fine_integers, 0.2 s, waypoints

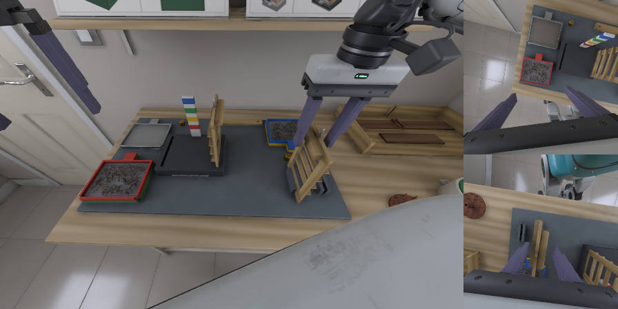R 321 -288 203, 0 0 -100, 36 93 0, 60. L 467 199 293, 0 0 -100, 0 -100 0, 128. Base. Camera 143 -26 451, 61 -22 -76, -33 -94 0
32053,-28818,20291,-5768,-30876,-28,6011,46737,19944,29329,31411,7,-2,12800,0,0,0

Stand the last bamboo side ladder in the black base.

32057,-28821,19708,-5770,-30880,-42,2011,46743,19950,29321,31412,8,-3,12800,0,0,0
